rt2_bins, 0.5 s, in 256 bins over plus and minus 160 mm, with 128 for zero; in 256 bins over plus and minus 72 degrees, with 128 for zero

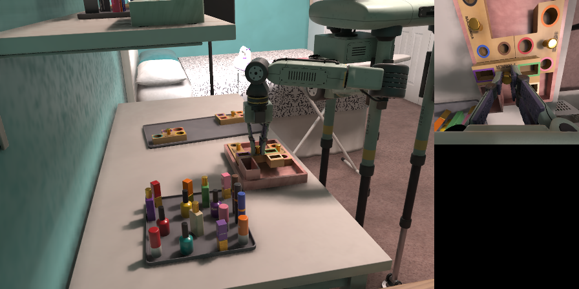R 575 191 883, 0 0 -100, -97 23 0, 15. Base. Camera 966 1162 1344, -24 -89 -39, -96 27 -4

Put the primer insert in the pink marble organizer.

0 129 128 118 128 128 127 238 128 128 128
